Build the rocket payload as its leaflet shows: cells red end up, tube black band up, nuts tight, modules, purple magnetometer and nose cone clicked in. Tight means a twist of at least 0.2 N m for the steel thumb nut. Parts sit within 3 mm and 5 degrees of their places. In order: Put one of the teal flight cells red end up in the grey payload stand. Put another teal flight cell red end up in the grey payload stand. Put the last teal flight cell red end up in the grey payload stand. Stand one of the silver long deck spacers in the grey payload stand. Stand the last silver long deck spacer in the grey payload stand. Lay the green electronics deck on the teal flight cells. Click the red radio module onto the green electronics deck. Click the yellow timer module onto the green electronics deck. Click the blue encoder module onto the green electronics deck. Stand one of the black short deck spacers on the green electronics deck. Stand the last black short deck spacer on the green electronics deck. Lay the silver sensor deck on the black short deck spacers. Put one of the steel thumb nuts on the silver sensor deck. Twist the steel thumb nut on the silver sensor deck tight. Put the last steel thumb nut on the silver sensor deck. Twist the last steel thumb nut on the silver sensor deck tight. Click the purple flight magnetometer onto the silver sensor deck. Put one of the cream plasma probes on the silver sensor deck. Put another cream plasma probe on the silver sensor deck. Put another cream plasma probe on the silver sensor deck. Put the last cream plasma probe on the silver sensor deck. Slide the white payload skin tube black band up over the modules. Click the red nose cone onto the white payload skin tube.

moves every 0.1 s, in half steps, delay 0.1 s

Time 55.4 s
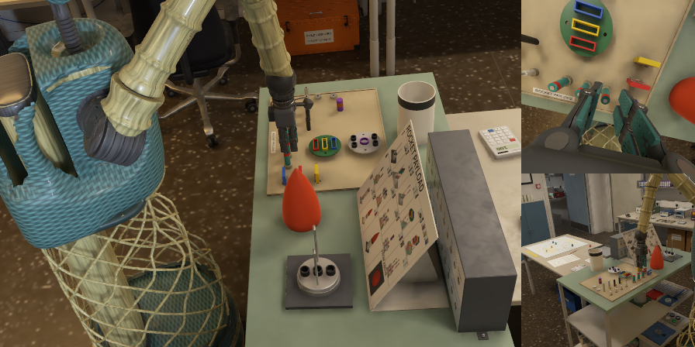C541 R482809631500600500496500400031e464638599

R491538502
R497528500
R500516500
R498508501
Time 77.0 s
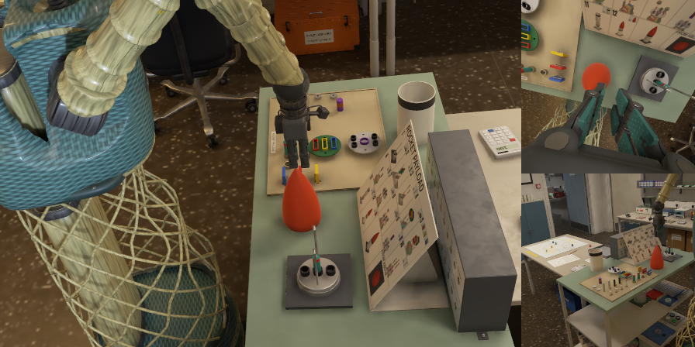C541 R492768571500600500494500400021e460608522

R489530608e538514610
R492530609e534518611
R490532607e530522609
R490536607e527526609
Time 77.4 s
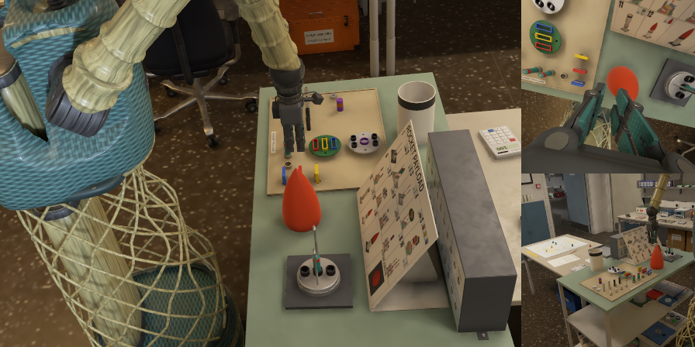C541 R490776597500600500494500400021e467611547

R490540607500498500500e524532611
R491542604e520536606
R489544603502500499500e516540604
R491548601e514544601
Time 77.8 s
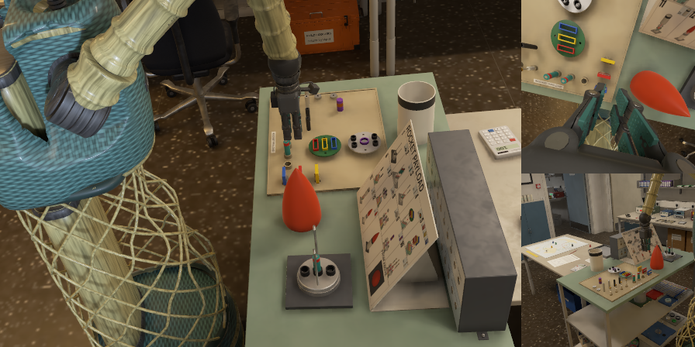C541 R488784617499600499495499400021e472619571

R492556596e513550600
R492562590e512556595
R493564572e509556585
R494560553e506552569
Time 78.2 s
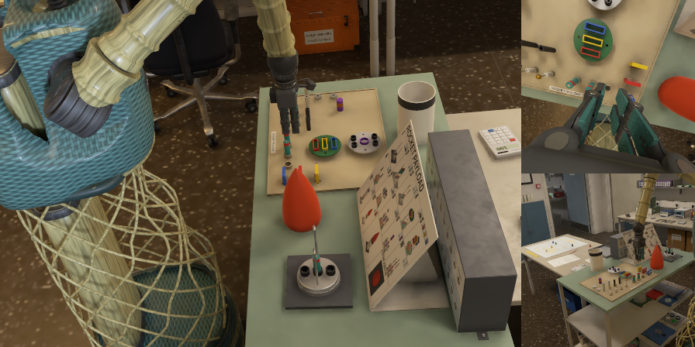C541 R486796637499600499495499400021e475631591

R496546531
R500530513
R501518502
R503510500
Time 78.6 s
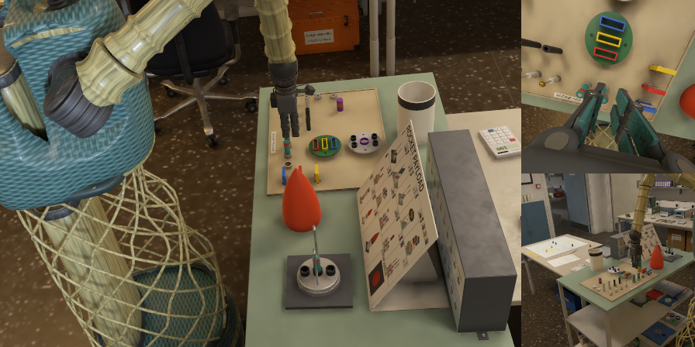C541 R485806643500600500495500400021e476637598

hold
R500500500
hold
hold
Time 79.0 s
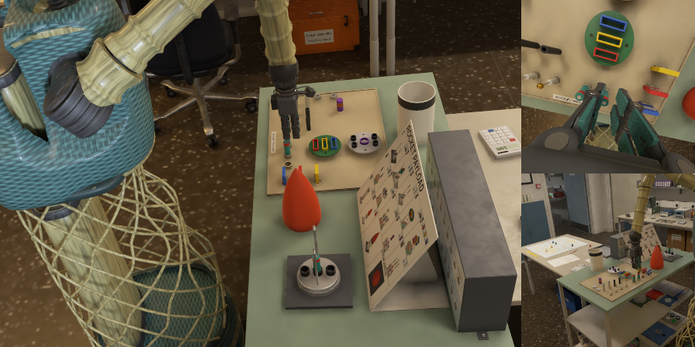C541 R485806643500600500495500400021e476637598

hold
hold
R499500498
hold
hold
R500500500
hold
hold
R500500500
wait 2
R487506503500500500509
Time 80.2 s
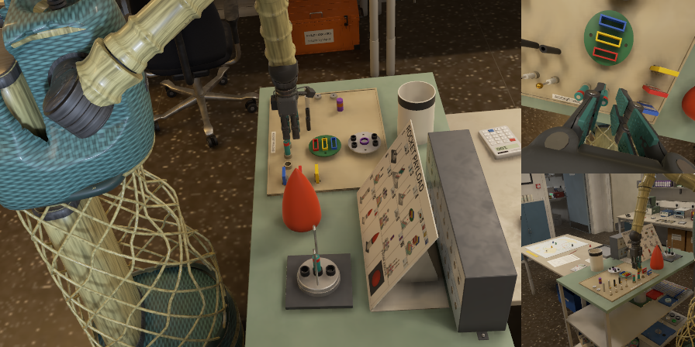C541 R485806643500600500495500400021e476637598

R475516504
R474530505
R481540505
R490538503
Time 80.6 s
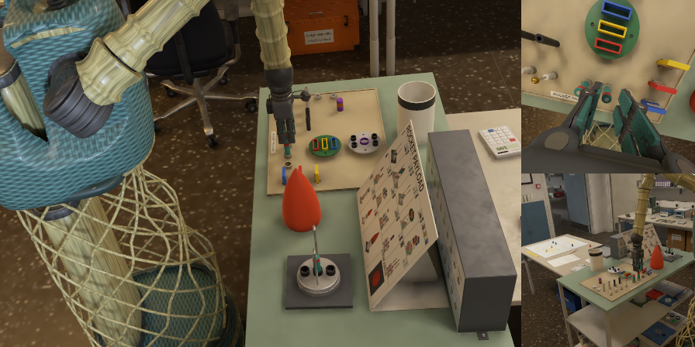C541 R480812644500600500495500400030e473640607

R497528500
R500516500
R499510498
hold
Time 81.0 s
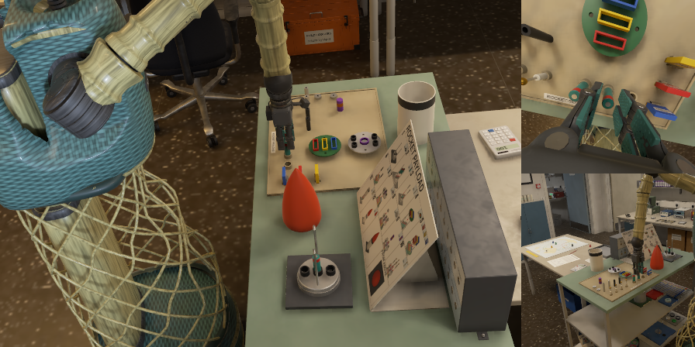C541 R480817644500600500495500400030e473644610

hold
hold
R500500500500500500470
hold
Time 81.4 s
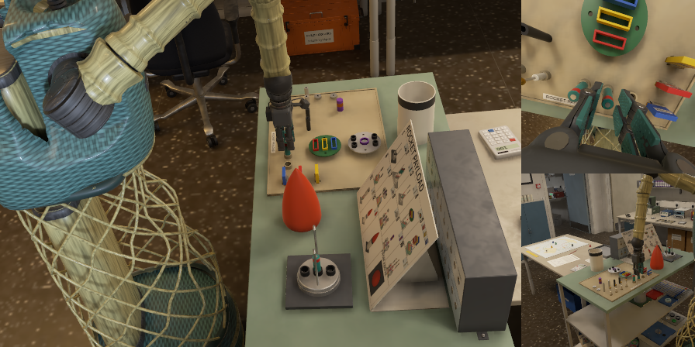C541 R480817644500600500495500400024e473644611

hold
hold
hold
hold
R498484501e501490489
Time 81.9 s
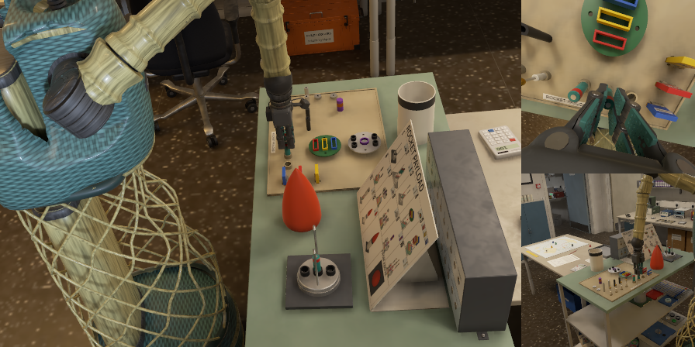C541 R480817644500600500495500400014e473644611

R500466500e500474474
R500438497e498454456
R501416494e495436435
R504402479e494428418
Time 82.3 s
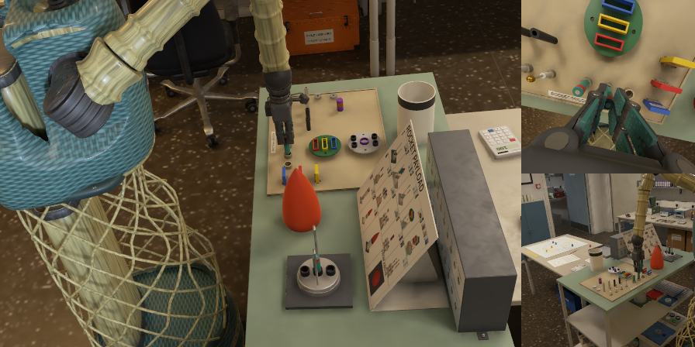C541 R480808644500600500495500400014e472634602

R507402467e494428403
R510406449e494432393
R512416434e493440388
R516424424e493448385
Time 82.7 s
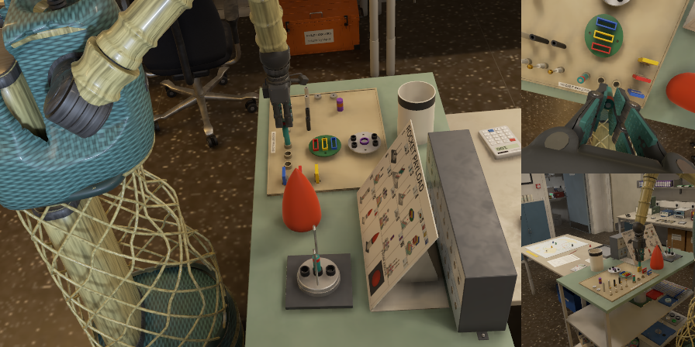C541 R482785633500600501495501400014e470619581

R518434417e491456385
R520444410e486462386
R518452404e485470387
R519456401e482474387
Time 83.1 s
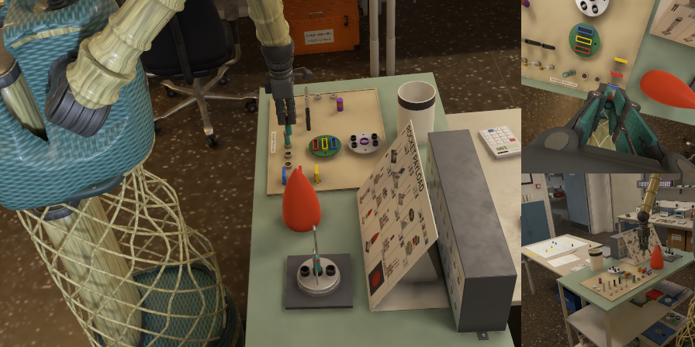C541 R486773616500600501495501400014e467610556

R520462400e479480389
R522468399e479486389
R522474396e476492392
R522476396e471496393
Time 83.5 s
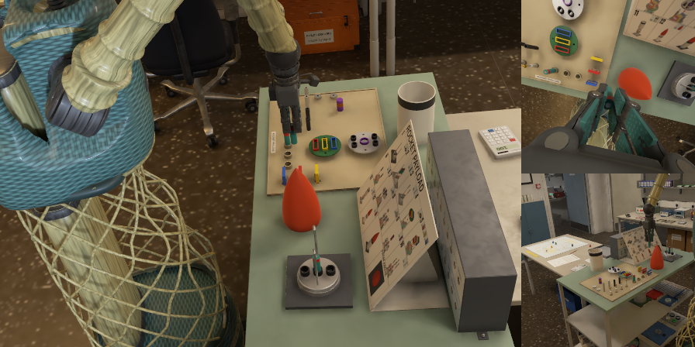C541 R490765595500600501495501400014e461607532

R521480394e469500397
R521484394e467502401
R522488396e467508404
R524492395e464512406
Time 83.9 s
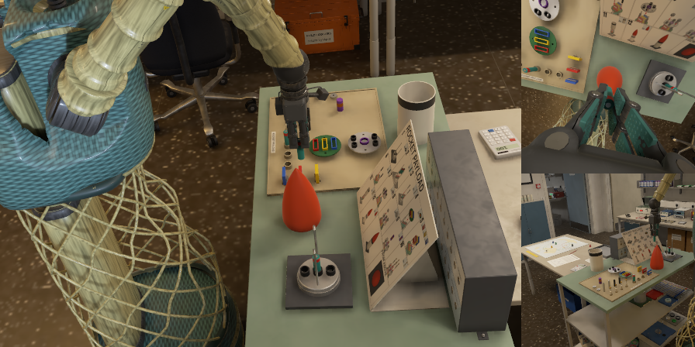C541 R495761572500600501495501400014e454608508

R524494395e462516410
R522498393e463518415
R522500393e464520419
R522506393e466524425
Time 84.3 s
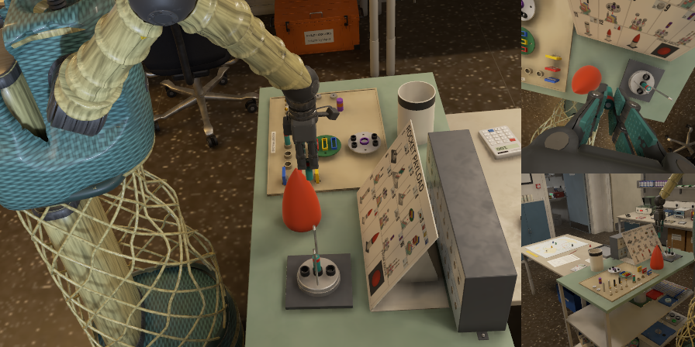C541 R500760549500600501495501400014e446612488

R524510395e467528429
R524516395e470530437
R523524400e478532443
R517536418
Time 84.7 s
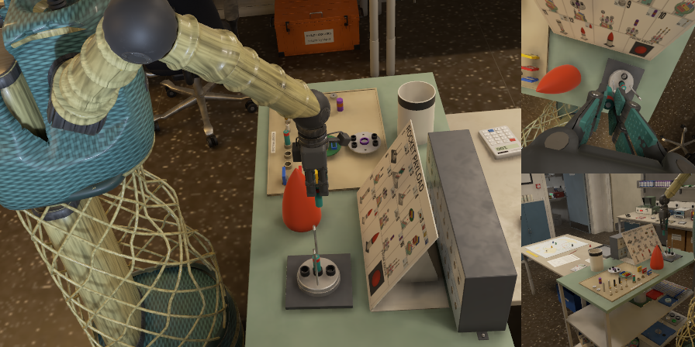C541 R505763526500600501495501400014e439619473

R512546442
R508562471
R502576493e548536513
R500594500e563546519
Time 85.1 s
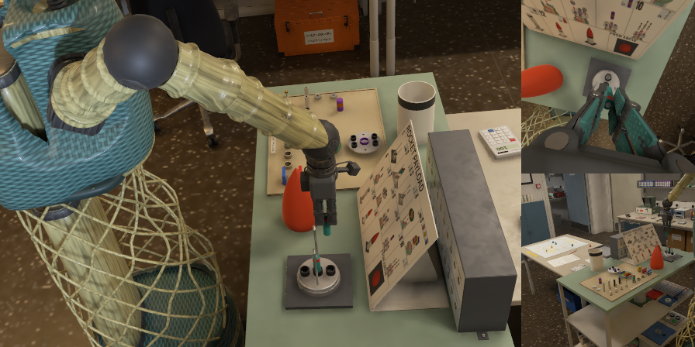C541 R507775515500600500495500400014e445626472

R500600500500500500500e567550523
R500592500e563548524
R498576501
R498550501
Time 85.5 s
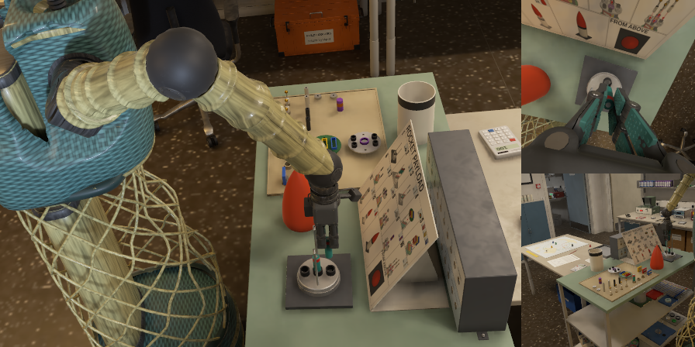C541 R507795515499600500495500400014e458636476

R498528501
R498514501
R498508501
hold
